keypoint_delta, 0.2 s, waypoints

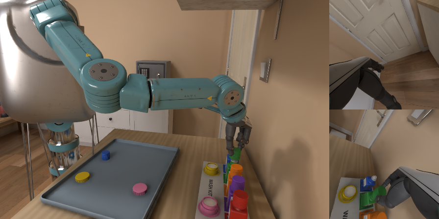R 226 283 538, 0 100 0, 82 0 57, 14, tips 15 27 124, 16 66 125, 6 45 63. L -276 376 1274, 0 100 0, -93 0 -38, 96, tips 15 12 123, 21 -106 124, 4 -106 125. Base. Camera 419, 1 28 96, 100 -2 0

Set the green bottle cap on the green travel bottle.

R500505500511500508489500492t503517496i502483495m500500500 L500500500 B500500500
